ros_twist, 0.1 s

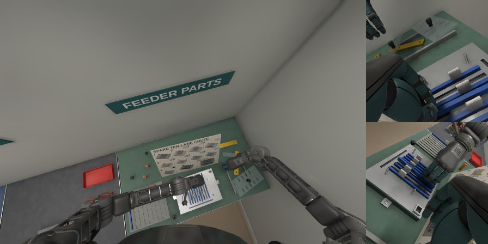R 251 -297 142, 0 0 -100, -38 93 0, 42, tips 15 19 124, 21 75 125, 4 76 125, -12 76 122. L 143 -97 62, -10 -8 -99, -32 95 -4, 3, tips 15 -38 125, 21 -55 125, 4 -56 126, -13 -50 122. Base. Head 0 69. Camera 216 0 993, 36 0 -93, 0 -100 0

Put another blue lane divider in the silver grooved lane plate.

right_twist: {linear: {x: 0.000, y: 0.000, z: 0.000}, angular: {x: 0.00, y: 0.00, z: 0.00}}
right_gripper: {position: 0.042}
right_thumb: {thumb_x: 0.000, thumb_y: 0.000, thumb_z: 0.000}
right_index: {index_x: 0.000, index_y: 0.000, index_z: 0.000}
right_middle: {middle_x: 0.000, middle_y: 0.000, middle_z: 0.000}
right_ring: {ring_x: 0.000, ring_y: 0.000, ring_z: 0.000}
left_twist: {linear: {x: 0.002, y: 0.002, z: -0.027}, angular: {x: -0.02, y: 0.05, z: 0.00}}
left_gripper: {position: 0.000}
left_thumb: {thumb_x: 0.000, thumb_y: 0.000, thumb_z: 0.000}
left_index: {index_x: 0.000, index_y: 0.000, index_z: 0.000}
left_middle: {middle_x: 0.000, middle_y: 0.000, middle_z: 0.000}
left_ring: {ring_x: 0.000, ring_y: 0.000, ring_z: 0.000}
cmd_vel: {linear: {x: 0.000, y: 0.000}, angular: {z: 0.00}}
head: {pan: 0.00, tilt: 0.00}
